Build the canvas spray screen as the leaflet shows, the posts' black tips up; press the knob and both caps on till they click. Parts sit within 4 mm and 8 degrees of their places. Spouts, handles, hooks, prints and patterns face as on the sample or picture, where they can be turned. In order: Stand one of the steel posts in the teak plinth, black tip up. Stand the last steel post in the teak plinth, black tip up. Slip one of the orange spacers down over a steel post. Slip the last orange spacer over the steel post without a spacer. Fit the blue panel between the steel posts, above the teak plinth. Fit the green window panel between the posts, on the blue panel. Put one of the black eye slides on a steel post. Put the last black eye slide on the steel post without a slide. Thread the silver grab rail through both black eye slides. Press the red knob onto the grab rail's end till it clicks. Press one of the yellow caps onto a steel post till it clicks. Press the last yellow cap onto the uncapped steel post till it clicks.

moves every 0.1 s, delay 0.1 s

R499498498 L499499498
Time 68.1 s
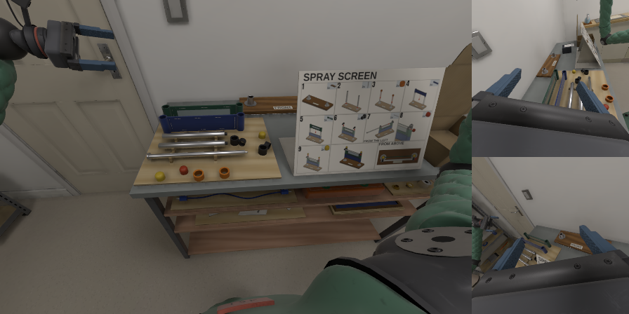C546 R587502385434531569574512566110e662600322 L417537387590520538527542414110e333606276 E481544

R499497498 L499498499
R499495498e500497500 L499495499e503498503
R499491498e499494500 L500491499e503493503
R499486498e499489500 L500486498e502489502
R500483498e499486501 L500483498e502486502
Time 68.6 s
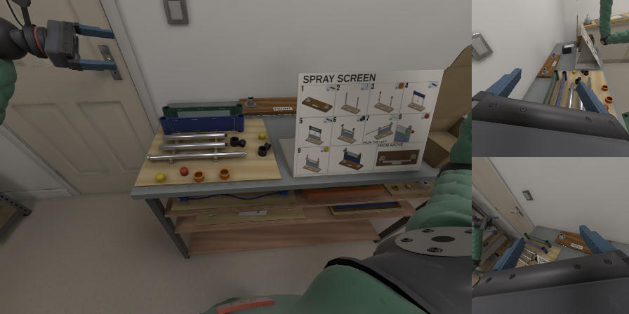C546 R587502385434531569574512566110e662600322 L417537387590520538527542413110e333606276 E481544

R500479498e499482500 L499480498e502483503
R499476499e500478500 L499476499e502479503
R499472499e501474500 L499473498e502477504
R499471498e502473500 L499472498e502477505
R499472498e502474500 L499473498e503477505
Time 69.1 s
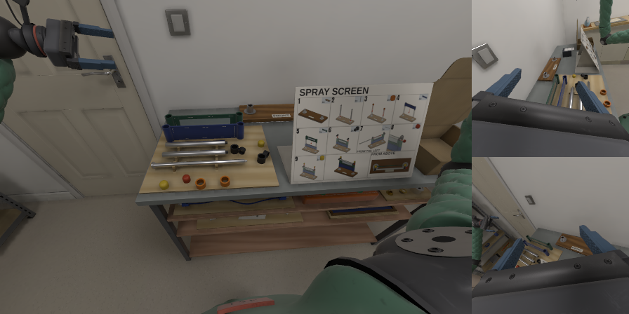C546 R587500385434531569574512566110e663599322 L417535387590520538527542413110e333605276 E481544

R499475498e500477500 L499475499e503478504
R500476498e499479500 L500476499e502478503
R500475498e499478501 L500475499e502478503
R500477498e499479501 L499477498e502480503
R499479498e499481500 L499479498e503482503
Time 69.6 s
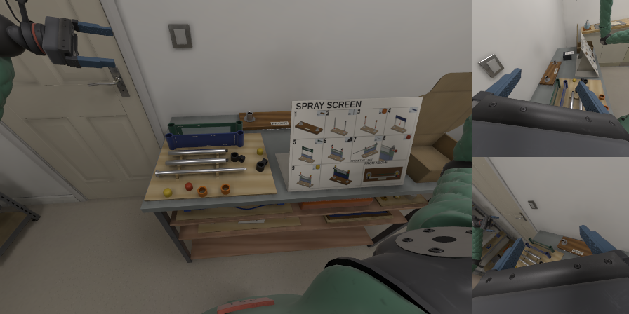C546 R587500385434531569574512566110e663599321 L417535387590520538527542413110e333606276 E481544

R499477498e500479500 L499477498e503480503
R499476498e499479500 L499477498e503479503
R499475498e499478501 L499475498e502478503
R499476498e499478501 L499476498e503479503
R499476498e500478500 L499476498e503479504
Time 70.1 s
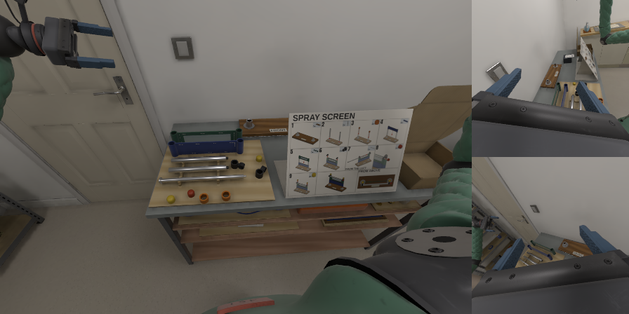C546 R587500385434531569574512566110e663599321 L417535387590520538527542413110e333606276 E481544

R499476498e500478500 L499477499e503479503
R499475498e500477500 L500475499e502478504
R499475498e500478501 L500476498e502478504
R499478498e499481501 L499478498e503481503
R499478498e499480500 L499479498e503481503
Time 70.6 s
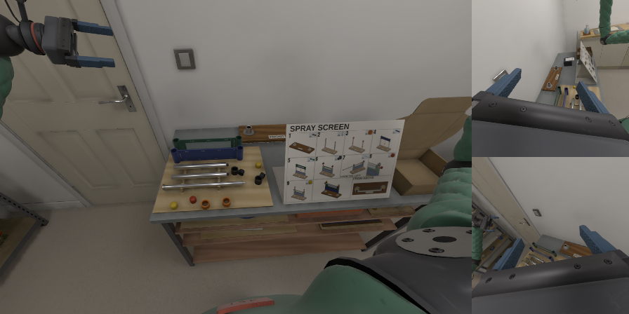C546 R587500385434531569574512566110e663599321 L418535386590520538527542413110e333606276 E481544

R499475498e500477500 L499476499e503478504
R500476498e499479500 L499477498e503479503
R500475498e500478500 L499475498e503478504
R499475498e500477500 L499475498e503478504
R499475498e500477500 L499475498e503478504
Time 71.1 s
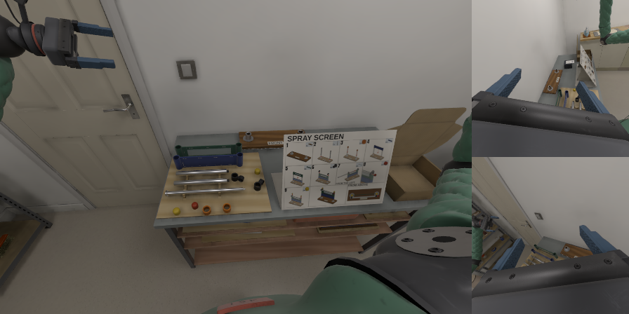C546 R587500385434531569574512566110e663598321 L417535386590520538527542413110e333605276 E481544

R499476498e499478501 L499476498e503479504
R499476498e499478501 L499476498e503478504
R499477498e499479501 L499477498e503479503
R499476498e500478500 L499476498e503478504
R499475498e500477500 L499476498e503478504
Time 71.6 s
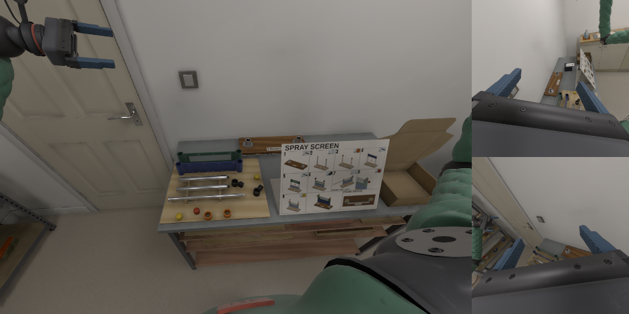C546 R587500385434531569574512566110e663600321 L417535386590520538527542413110e333607275 E481544

R499475498e500477500 L499475498e503478504
R499476498e499478501 L499476498e503478504
R499479497e498481501 L500479498e503480503
R499482498e497485501 L499483499e503482502
R499486498e498489500 L499487498e503488503
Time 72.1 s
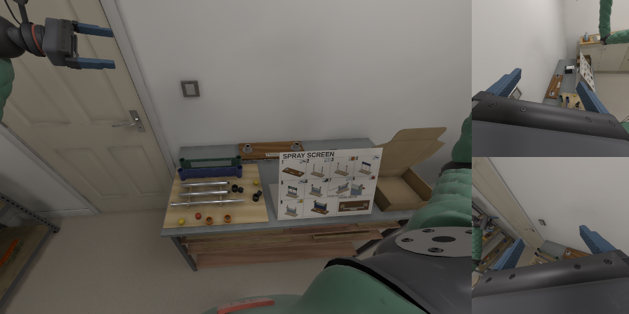C546 R587501385434531569574512566110e662600321 L417536386590520538527542413110e333606275 E481544

R499490498e499492500 L499491498e503493504
hold
hold
hold
hold
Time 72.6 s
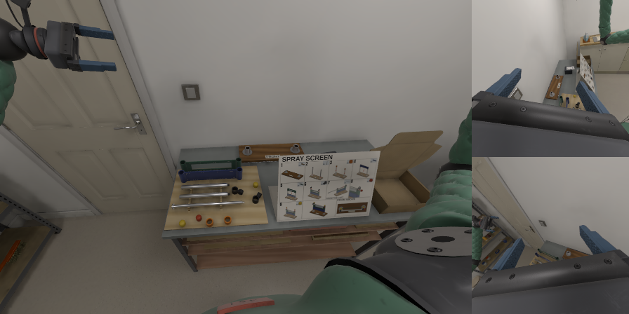C546 R587502385434531569574512566110e662600321 L417537386590520538527542413110e333606275 E481544

hold
B499498494
B497493482
B494486467
B491481453
B488476440
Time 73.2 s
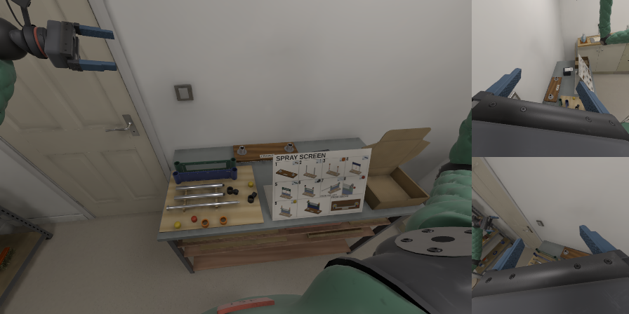C546 R588501385434531569574512566110e665601321 L418537386590519538527542413110e335606275 E481544

B487473432
B485469424
B485468422
B485470424
B486472430
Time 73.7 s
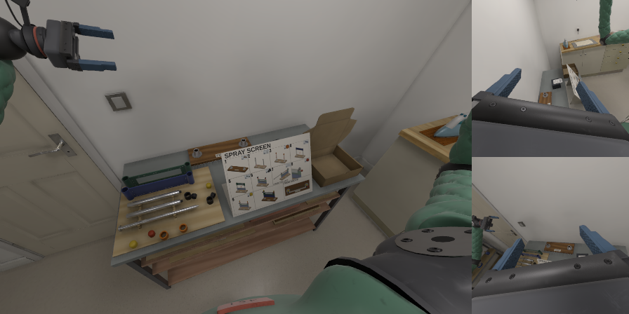C546 R588502384434531569574512566110e662601320 L418536386590520538527542413110e333606274 E481544

B487474434
B490479447
B493485460
B496490476
hold
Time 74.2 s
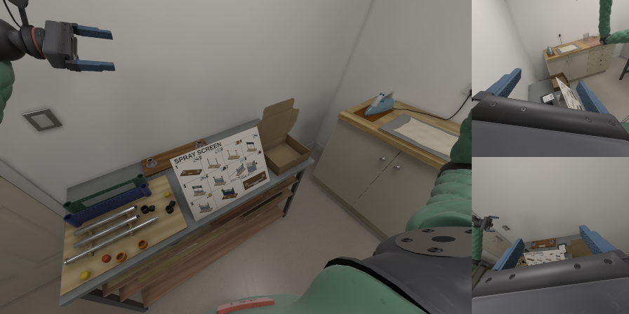C546 R586502385434531569574512566110e661600321 L416536386590520538527542413110e331606274 E481544

hold
hold
hold
hold
hold
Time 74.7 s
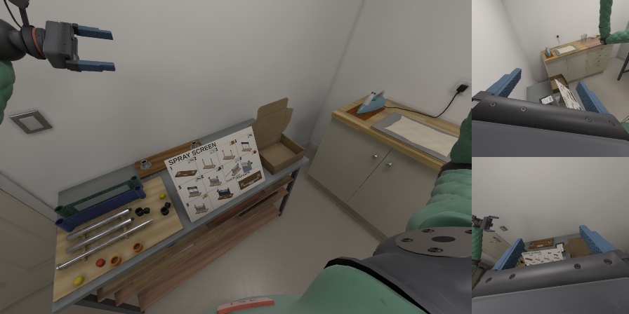C546 R587501385434531569574512566110e663600321 L417537386590520538527542413110e334606274 E481544

hold
hold
hold
hold
E501500
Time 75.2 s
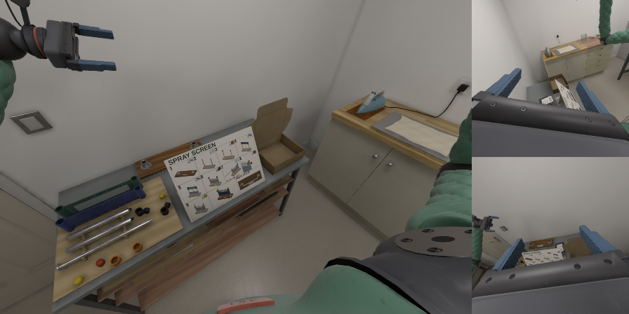C546 R587502385434531569574512566110e662600321 L417536386590520538527542413110e332606275 E481544

E514502
L501498498 E541506
E572510
E593513
E592512
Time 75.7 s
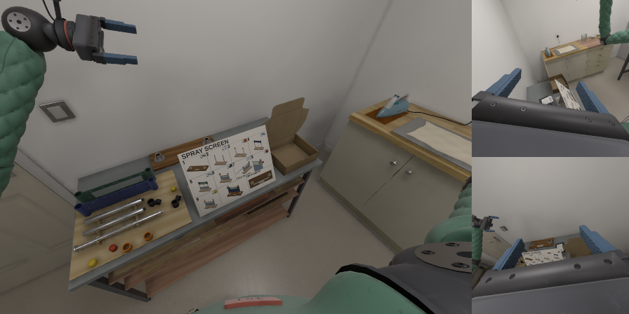C547 R606501373443531576582512556110e673600301 L438536395594520527516542411110e340606295 E488545

R498498498 E569509
hold
hold
hold
hold
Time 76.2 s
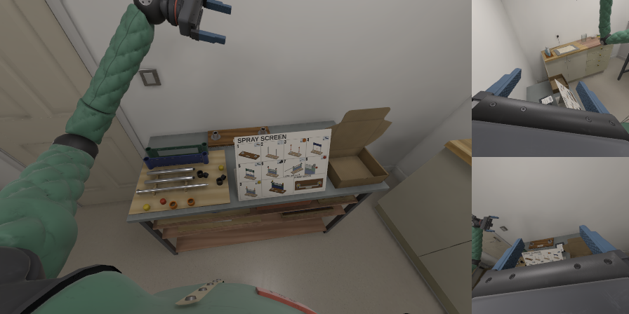C549 R648500330472531591596512525110e687599239 L497535407598520494485542411110e371605345 E508548

hold
hold
L495505496501503501460
L491512494503506502460
L486523491506511504460
L482529488507514506460
